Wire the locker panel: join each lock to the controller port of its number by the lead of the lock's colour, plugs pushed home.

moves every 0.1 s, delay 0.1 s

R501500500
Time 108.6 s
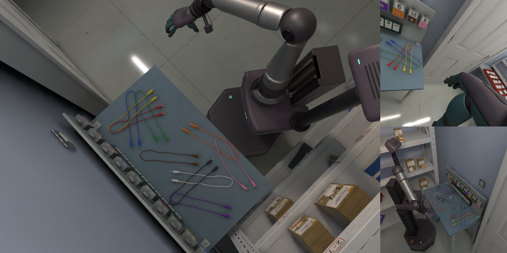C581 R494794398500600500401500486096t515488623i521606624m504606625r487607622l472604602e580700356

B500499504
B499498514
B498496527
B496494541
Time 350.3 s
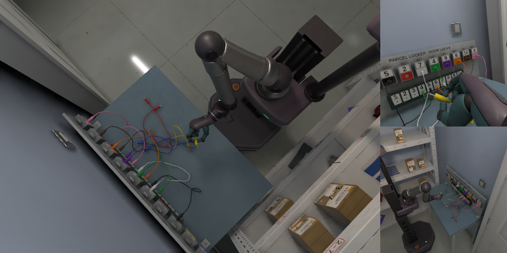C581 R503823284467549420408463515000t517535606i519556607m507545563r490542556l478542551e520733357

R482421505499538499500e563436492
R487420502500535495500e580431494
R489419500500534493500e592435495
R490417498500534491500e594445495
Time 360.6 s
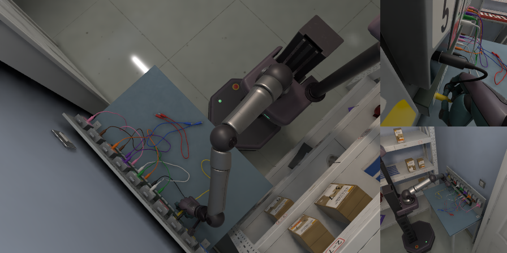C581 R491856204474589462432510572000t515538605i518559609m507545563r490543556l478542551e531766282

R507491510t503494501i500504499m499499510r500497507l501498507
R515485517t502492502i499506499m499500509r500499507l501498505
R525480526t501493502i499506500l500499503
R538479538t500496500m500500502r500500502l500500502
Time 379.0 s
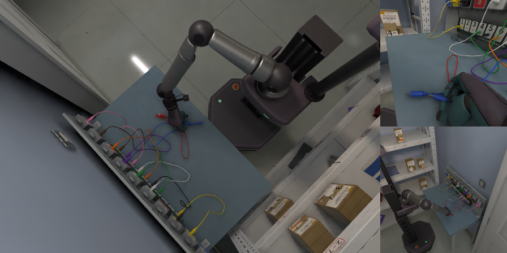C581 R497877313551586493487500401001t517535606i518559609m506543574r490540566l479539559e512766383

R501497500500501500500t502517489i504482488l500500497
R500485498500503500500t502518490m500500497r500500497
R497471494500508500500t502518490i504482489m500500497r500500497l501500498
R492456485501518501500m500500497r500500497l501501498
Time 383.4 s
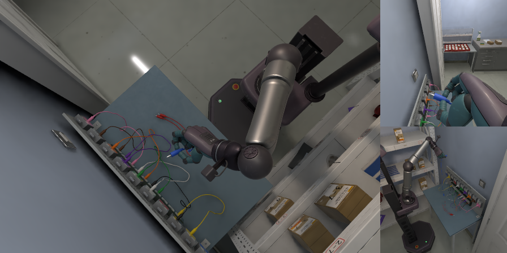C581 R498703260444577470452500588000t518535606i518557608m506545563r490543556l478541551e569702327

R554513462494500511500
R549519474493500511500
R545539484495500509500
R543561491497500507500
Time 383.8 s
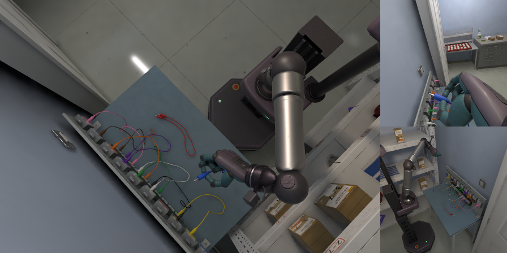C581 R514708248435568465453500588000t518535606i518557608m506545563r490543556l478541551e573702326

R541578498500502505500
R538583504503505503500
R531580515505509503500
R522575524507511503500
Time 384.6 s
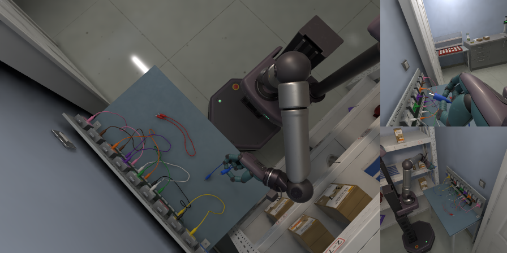C581 R531753255425563482467487593000t518535606i518557608m506545563r490543556l478541551e573703323

R492579532506503496500
R484581521503497492500
R473581505501492488500
R465580491500489486500
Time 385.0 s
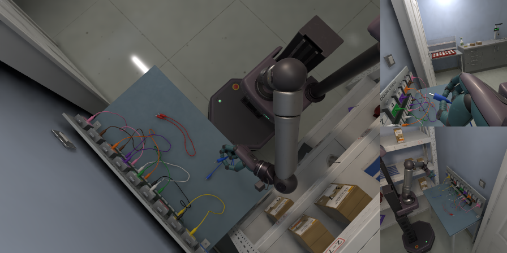C581 R528778264426567488469482593000t518535606i518557608m506545563r490543556l478541551e569705318

R458578479500487485500
R454578471501486486500
R452577467501485486500
R450578465501484486500
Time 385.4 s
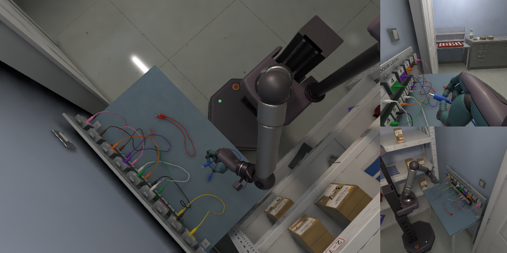C581 R516803257439577480455487588000t518535606i518557608m506545563r490543556l478541551e557712309

R450577465501484486500
R450577465502484486500
R451578465502486488500
R452579464502488490500
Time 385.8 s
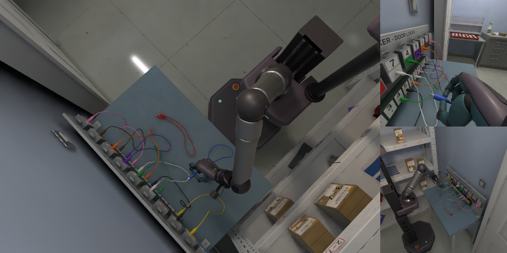C581 R501827246455586474440493580000t518535606i518557608m506545563r490543556l478541551e543726300

R454576464501492494500
R456568463
R461551465500497499500
R465532468
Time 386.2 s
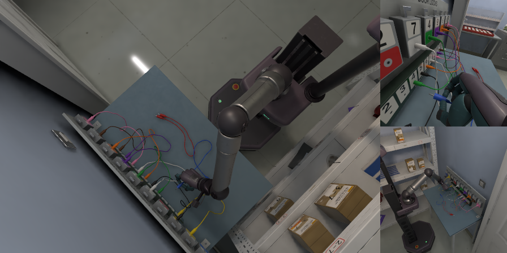C581 R488851234464589472433496574000t518535606i518557608m506545563r490543556l478541551e534746290

R475516478
hold
hold
R498499499
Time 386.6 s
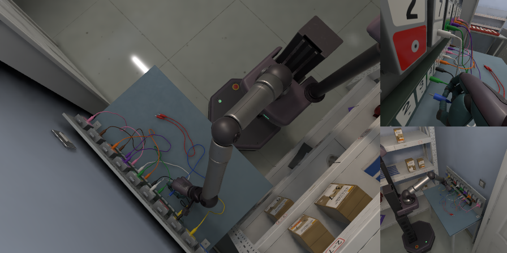C581 R480857228464589472432496574000t518535606i518557608m506545563r490543556l478541551e532753287

hold
hold
hold
hold
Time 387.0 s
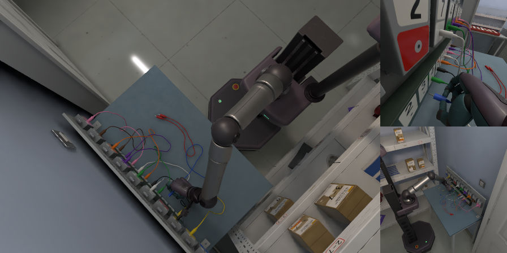C581 R480857227464589471432496573000t518535606i518557608m506545563r490543556l478541551e532754287

R498498500501498499500
R496498498501496498500
R494498497
R494498496
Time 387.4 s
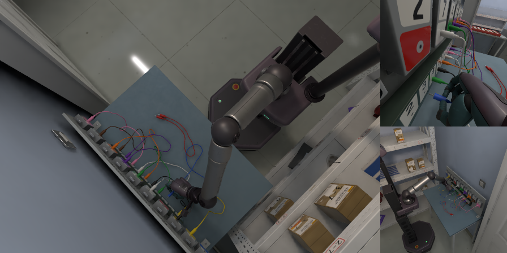C581 R479857227466590472431496572000t518535606i518557608m506545563r490543556l478541551e532754287

R495499496
R495499496
R496498495
R496498495
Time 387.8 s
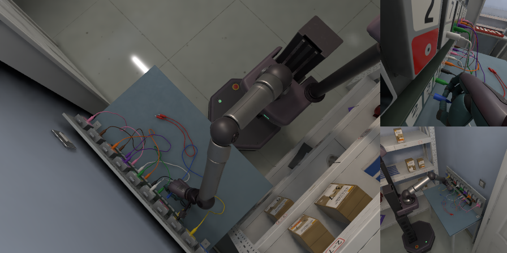C581 R478857225467590471430497571000t518535606i518557608m506545563r490543556l478541551e531755287

R497498496500500500500
hold
hold
hold
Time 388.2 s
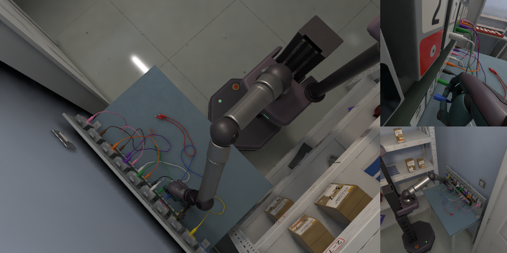C581 R477857224467590472430497571000t517536606i518557608m506545563r490543556l478541551e531756286

hold
hold
hold
hold
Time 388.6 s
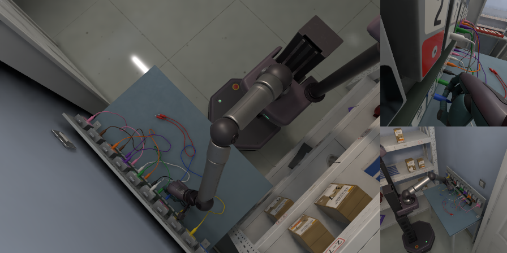C581 R477857224467590472430497571000t517536606i518557608m506545563r490543556l478541551e531756286

R500498500
hold
hold
hold
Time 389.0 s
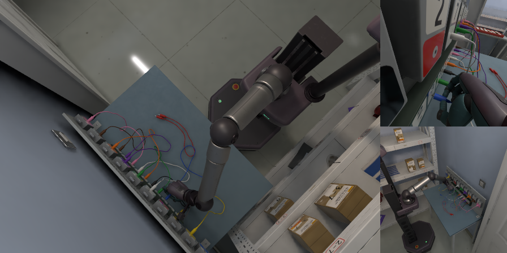C581 R477856224467590472430497571000t517536606i518557608m506545563r490543556l478541551e531756286

hold
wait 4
Rt504521487i505479485
Rt504526482i506475480
R499498498t505527481i507475479
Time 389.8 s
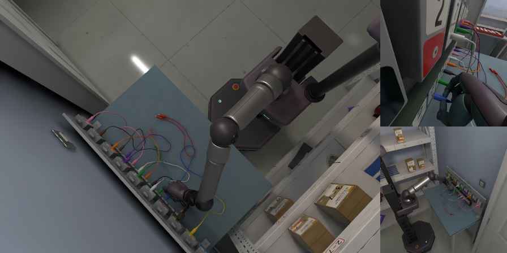C581 R477856224467590472430497571000t517536606i518557608m506545563r490543556l478541551e531756286

R497498496t505528479i507473477
R495497494
R493497492
R492497490t505527480
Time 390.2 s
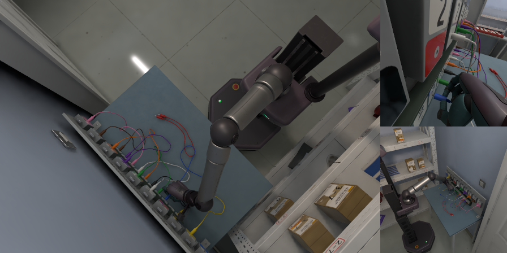C581 R476856223467590472430497571000t516537605i518558608m506545563r490543556l478541551e531757286

R492497489
hold
R494497493
hold
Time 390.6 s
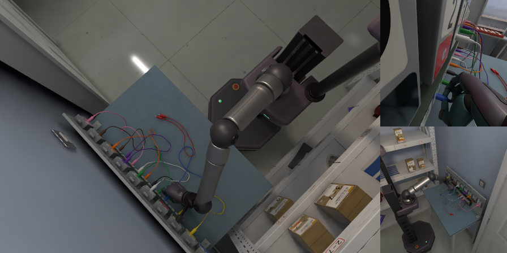C581 R475856222467590472430497571000t514538605i518558608m506545563r490543556l478541551e531758285

hold
hold
hold
hold
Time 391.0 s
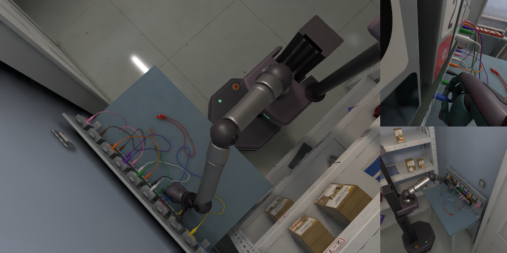C581 R475856221467590472430497572000t514538605i518558608m506545563r490543556l478541551e531759285

R499497500t504514491i504483490
R502497504t500499500i500499500
R504495506t500498500i500502500
R507491508t500496501i500504500
R515484514499498501500t501495500i500505499m500499503r500499502l500499501
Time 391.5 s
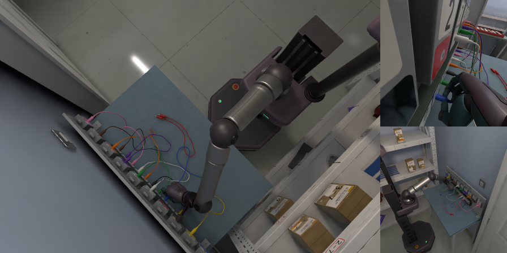C581 R475856222467590471430497571002t514535605i518560609m506545563r490543556l478541551e531756286

R522475521497496503500t502495501m500499506r500496503l501497503
R527462525490488508500t502497501i499502500r500499505l500498505
R529451526484479513500t502499501m500500506r500499503
R530449524478472515500i500499500m500500506r500501505l500500502e521433541
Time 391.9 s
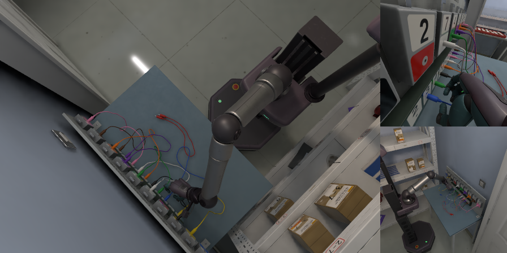C581 R481848227464586464425497566008t516530606i518564608m506544568r490541560l478539555e535741293

R529453521476468514500l500501503e520443540
R530463518476466511500r500501503
R532471516477465508500r500500502l501500502
R535479516478464505500l501500501
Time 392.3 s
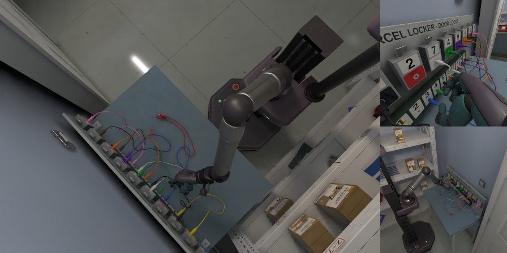C581 R490832232469568434408496539008t517530607i518563608m507543574r490542564l478540558e539726305

R540485516481462502500l501500501
R543490517485460500500r500499501l500500501
R545496517492459498500
R543503516499459499500
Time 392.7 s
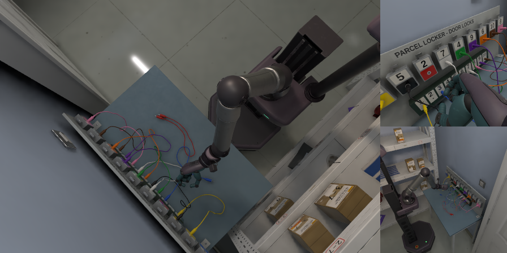C581 R502827236497553415400497501008t517530607i518563608m507543574r490541565l479540559e532724320

R539512514506459501500
R532522512512459504500
R524532509516459507500
R517541507519459511500
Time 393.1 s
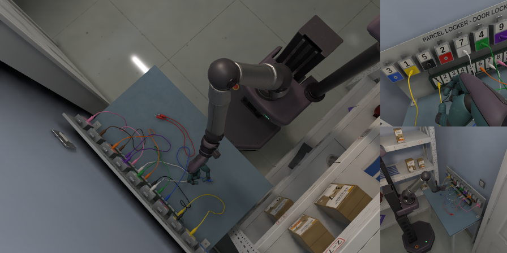C581 R516832240533558425409499459008t517530607i518563608m507543574r490540566l478539559e525727332

R510551504520460515500e471534509
R504558502520460519500e472539496
R501565501517462519500e475542481
R500565500513466517500e481541469
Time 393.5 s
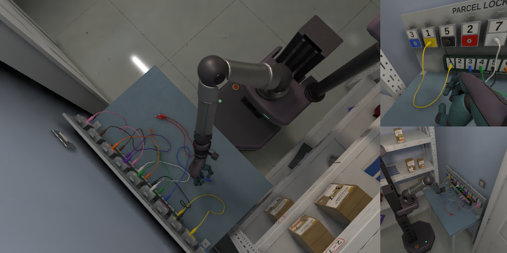C581 R520848242548577458434499425008t517530607i518563608m507543574r490540566l478539559e517738333

R500559501508474512500e485538469
R501546501504483507500
R501529502
hold
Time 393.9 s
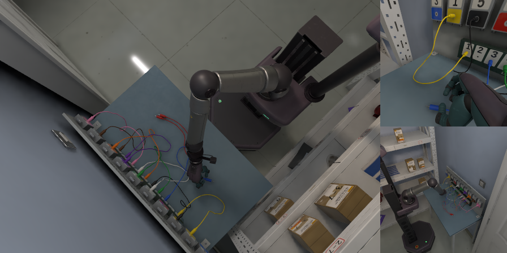C581 R520866243547585478457500410008t517530607i518563608m507543574r490540566l478539559e513748325

R501505501
hold
hold
hold
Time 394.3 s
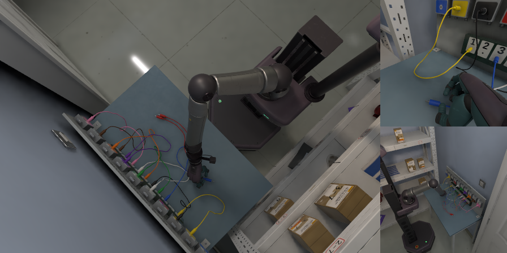C581 R520868243547586479459500409008t517530607i518563608m507543574r490540566l478539559e512749324

hold
hold
R501499500
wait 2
R506509498500494500500
R510519496500490500500
R511525496500489500500
R508524498
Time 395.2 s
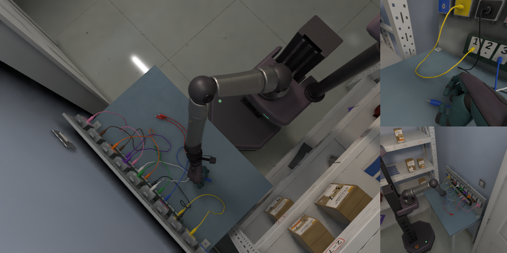C581 R522871242548586482464500407008t517530607i518563608m507543574r490540566l478539559e512753320

R504517500500496500500
hold
hold
hold
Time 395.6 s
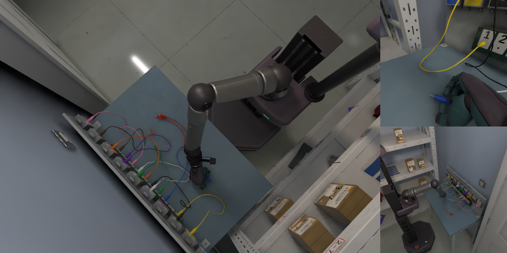C581 R523877242549586484469500405008t517530607i518563608m507543574r490540566l478539559e511756318

hold
Rt500505500i500495500
R500500501
Ri500495500
R501501501i501494500
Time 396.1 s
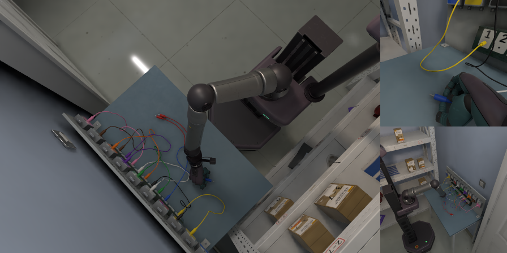C581 R523877242549586484469500405002t517534607i518560608m507543574r490540566l478539559e511756318

Rt501501498i501496497
R501499501t501506496i502492495m500500497r500500497l501500498
R501489501500502500500t501511494i502490493
R501476501501505499500t500508496i501492496m500500497r500500497l501500497e505480509
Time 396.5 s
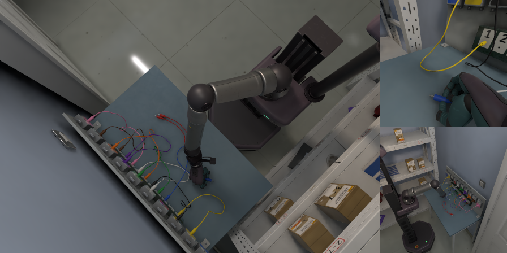C581 R523877242549586484469500405001t518534606i519557607m507544572r490540564l479539558e511756318

R500467501501511498500t500504498i500495498m500500497r500500497e505475517
R501464501501516496500i501495498m500500497r500500497l500500498e502477527
R500465502500520495500m500500497r500500497l500500498e497485539
R500465502500522494500m500500497r500500497l500500498e495490544
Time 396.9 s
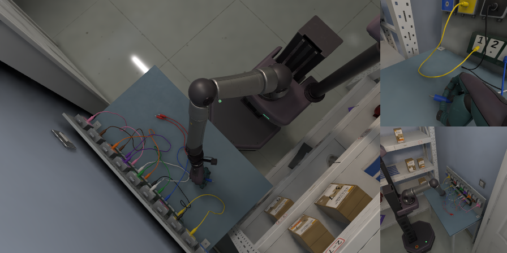C581 R523867241549585479458502409001t517534606i519557607m507544568r490540561l479540555e512749325

R502468503500523493500e504481526
R503470503499525491500m500500497r500501497l500501498e518467499
R504472502497527491500e529459478
R502473501496530491500
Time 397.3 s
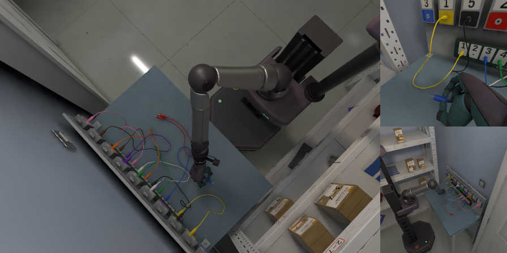C581 R523858242549581467437506422001t517534606i519557607m507544565r490541558l479540553e516741329

R501469500493536490500m500501498r499501499l500501498
R501464499491544488500
R502460496487551488500t501506498i501493497m500501499r499501499l500501499
R503458493485556489500t501507497i501492496r500502499
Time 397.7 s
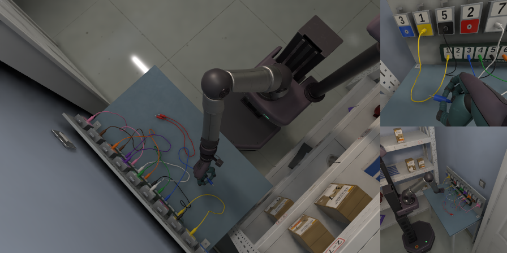C581 R524847240540572443413510451001t517534606i519557607m507545563r490542556l478541551e529728319

R504459490484557491500t501509496i502491495
R504461488483557493500t501510495i502490494
R506463483483556495500t501512494i502489494
R508464477484554496500
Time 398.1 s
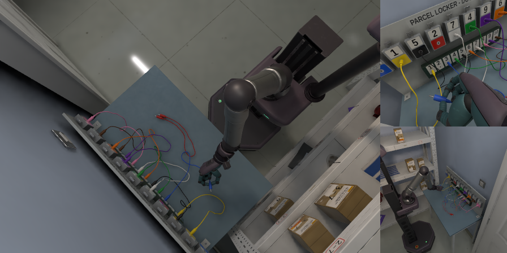C581 R523834235504557418401515506001t517535606i519556607m507545563r490543556l478542551e545721306

R511466470486552497500t502513494i503488494
R514470464491547495500
R516475458495539492500
R516482454501527487500t501511494i502489493
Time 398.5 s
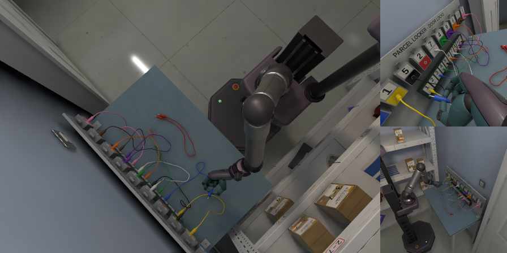C581 R524823226461546420418522553001t517535606i518556608m507545563r490543556l478542551e556721295

R514488452505516483500t501507496i502493496
R512495450509504479500t501506497i501494497
R511501448512495476500i501493496
R509505445513489474500t501509496i501492496
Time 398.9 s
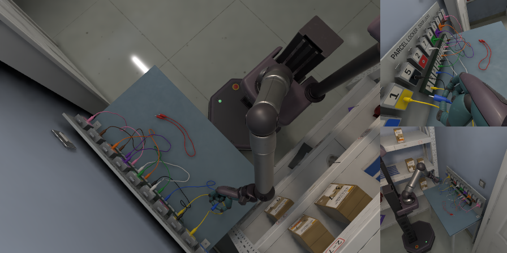C581 R528820211457558431433531567001t517534606i519556608m507545563r490543556l478542551e555726291

R506508443513487474500t501510495i502491495
R500509440511489477500t501511494i502490494
R493509439508493481500t502512494i503489493
R486507447505498487500i502488493
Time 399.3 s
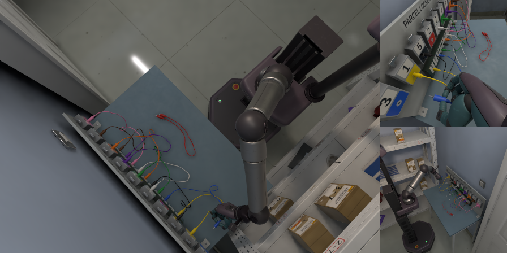C581 R530824193482575436435540565001t517534606i519556608m507545563r490543556l478542551e548737285

R481505459502500492500t502513493
R484503475
hold
R495499496t505512494i497491495
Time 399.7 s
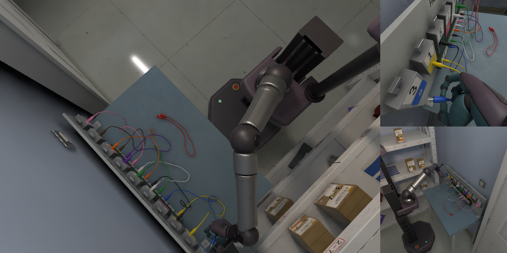C581 R526826180490579439439543566000t516535606i524555607m507545563r490543556l478542551e547748278

Rt504508496i496494496
Rt504506497i496495497
R500499501
Ri500495498
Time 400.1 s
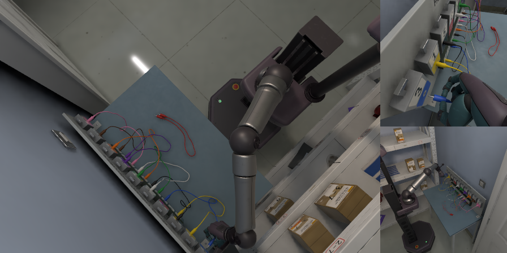C581 R525826179490578439439544566001t518534606i519556608m507545563r490543556l478542551e547748278

R500499502500501500500
hold
hold
hold
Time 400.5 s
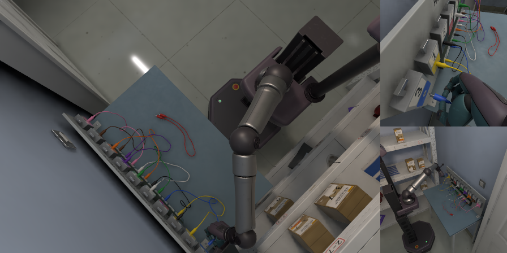C581 R525826179489578439439544566001t519534606i519557608m507545563r490543556l478542551e547748278

hold
R500499500502498498500
R499499499504496495500
R498499499506495493500
R497499499506495493500
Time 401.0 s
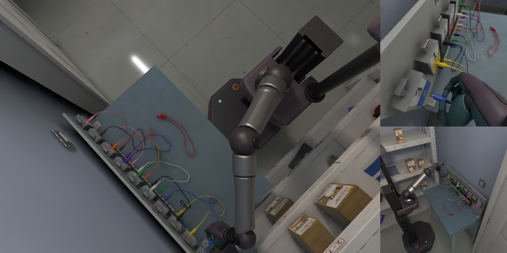C581 R525826179493580440439544566001t519534606i519557608m507545563r490543556l478542551e547750277

R496499498
R496498497502498497500
R496499497
R495499497
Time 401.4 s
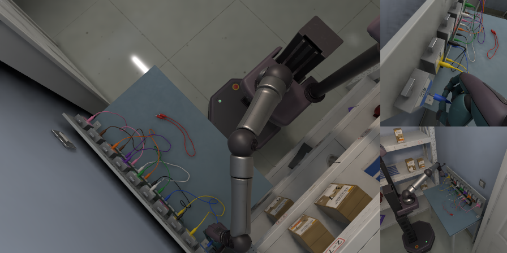C581 R524826178499583444439544566001t519534606i519557608m507545563r490543556l478542551e546753276

R494499496
R495498496
R496498497
Rt501507497i501493496
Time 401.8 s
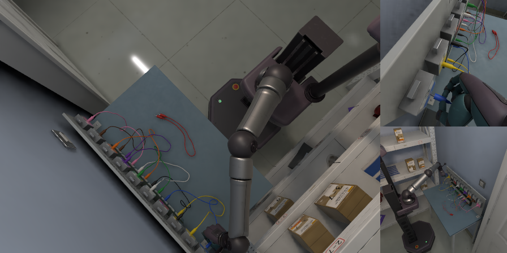C581 R523826176500583444439544566001t518534606i519557608m507545563r490543556l478542551e547755275

Rt501508496i501491495
R498499500t502510495i502490494
Rt502511495
Rt502512494i502489493
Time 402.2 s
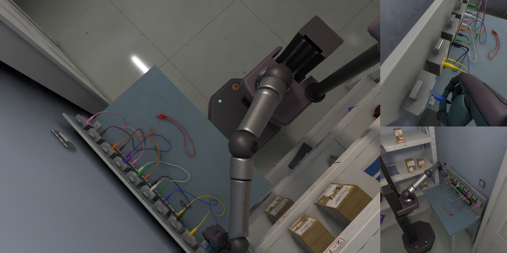C581 R523826176500583444439544566001t518535606i519557608m507545563r490543556l478542551e547756274

Ri501487492
hold
Rt502510495i502490494
Rt501511495i500488493
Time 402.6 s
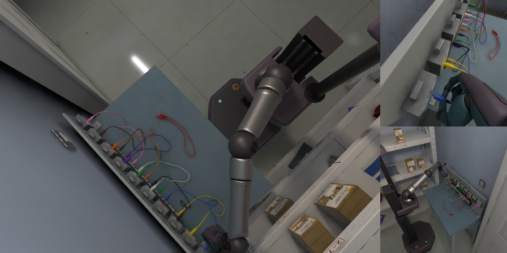C581 R523826176500583444439544566001t519535606i521557608m507545563r490543556l478542551e547756274

Rt501512495i500487492
hold
Ri498486490
hold
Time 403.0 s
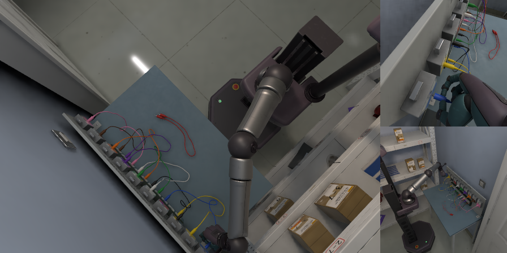C581 R522826176500583444439544566000t518536606i522557609m507545563r490543556l478542551e547756274

hold
Rt502509496i500489493
Rt502505498i500493496
Rt503507497i502492495
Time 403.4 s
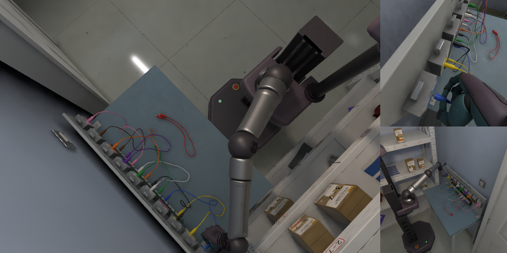C581 R522826176500583444439544566001t518535606i518557608m507545563r490543556l478542551e547756274

Rt503512494i503488492m500500501r500500501
R499499501t503514493i503486491
R498499499i503486491
R496498497t502514493m500500499r500500499
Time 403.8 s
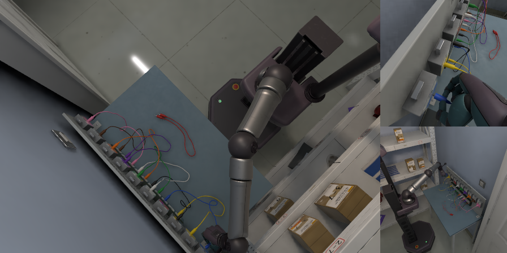C581 R522826175500583444439544566001t519535606i518556608m507545564r490543556l478542551e547756274

R494498495t502515493i503485491
R493498493500500500500t503518490i504483488
R492498492t504520488i505480485
R492498492t505522486i506477483
